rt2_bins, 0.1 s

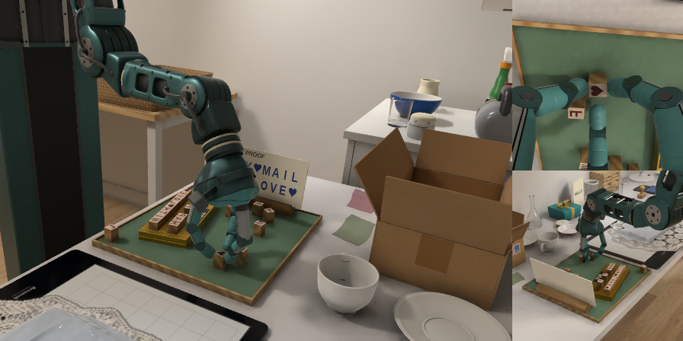R 508 -6 37, 0 0 -100, -98 18 0, 23, tips 0 -20 152, 17 10 152, -17 10 152. Base. Camera 923 -443 399, -60 72 -35, 75 65 8

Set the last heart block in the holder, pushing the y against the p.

0 128 127 128 128 128 128 230 128 130 128 127 127 128 129 127 128 128 128 128
